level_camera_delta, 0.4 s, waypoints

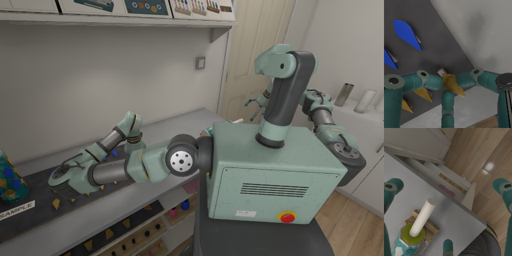R 443 524 1046, -22 93 30, 56 37 -74, 138, tips 0 -77 147, 67 39 147, -67 39 147. L -228 614 614, -1 100 0, 87 0 50, 19, tips 0 22 133, 13 -9 132, -13 -8 132. Base. Camera 659, 3 54 84, 100 -5 0

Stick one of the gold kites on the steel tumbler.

R501501501500500500499t500500500i500500500m500499500 L536456526499523500486t500493496i498505498m502504498 B500500500
